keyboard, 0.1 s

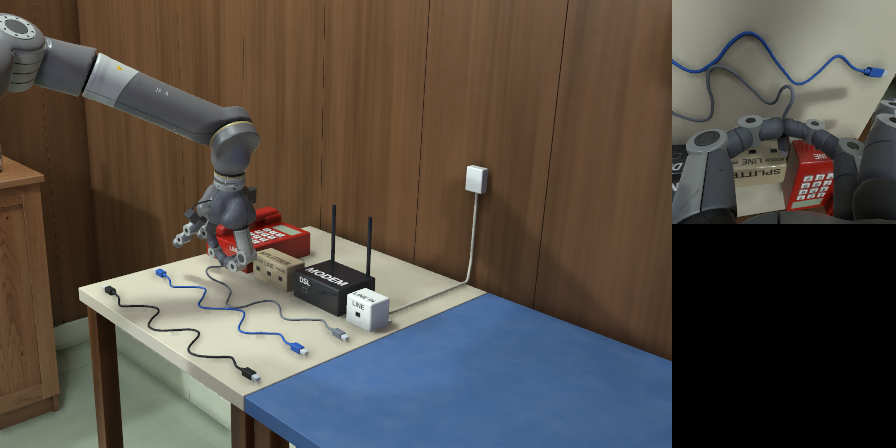R -205 573 1461, -8 98 17, -72 -18 67, 0, tips 0 -12 158, 30 116 164, 0 8 161, -30 116 164. Base. Camera 1409, 1 31 95, 100 -3 0

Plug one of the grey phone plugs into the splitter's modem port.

> d2 f6 w1
